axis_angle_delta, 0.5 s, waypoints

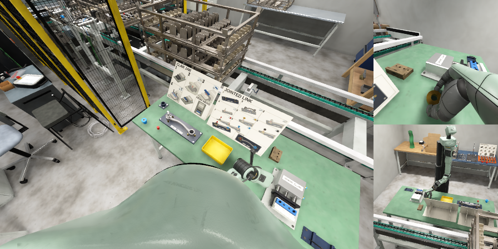R 369 -386 879, 43 -21 -88, -43 -90 0, 25, tips 19 25 149, 20 85 150, 8 52 88, -13 49 79. Base. Camera 101 10 1674, 57 8 -82, 14 -99 0

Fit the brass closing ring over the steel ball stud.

position: 0.0 0.0 1.8; gripper: 0.9; thumb: 0.1 1.1 -0.2; index: 0.1 -1.1 -0.2; middle: 0.0 0.0 -0.8; ring: 0.0 0.1 -0.7
base: 0.0 0.0 0.0
